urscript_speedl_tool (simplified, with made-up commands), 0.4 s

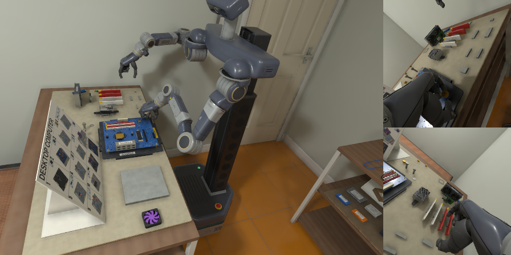R -293 616 1300, 0 100 0, -94 0 -34, 40, tips 15 9 124, 15 84 125, 6 44 74, -10 40 66, -21 39 59. L -137 763 1092, -1 100 0, 99 0 -16, 10, tips 17 -30 106, 17 -68 109, 6 -43 74, -10 -41 66, -22 -39 59. Base. Camera 797, 8 58 81, 99 -14 0

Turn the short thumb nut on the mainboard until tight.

right: speedl(in_tool([-0.001, -0.001, 0.000, 0.00, 0.00, 0.00]), a=5)
right: rq_move(148)
right: set_thumb([0.000, 0.000, 0.000])
right: set_index([0.000, 0.000, 0.000])
right: set_middle([0.000, 0.000, 0.000])
right: set_ring([0.000, 0.000, 0.000])
right: set_little([0.000, 0.000, 0.000])
left: speedl(in_tool([0.001, -0.058, 0.000, 0.00, 0.00, 0.00]), a=5)
left: rq_move(233)
left: set_thumb([0.000, 0.000, 0.000])
left: set_index([-0.001, 0.001, -0.003])
left: set_middle([0.000, 0.000, 0.000])
left: set_ring([0.000, 0.000, 0.000])
left: set_little([0.000, 0.000, 0.000])
set_base([0.000, 0.000, -0.002])
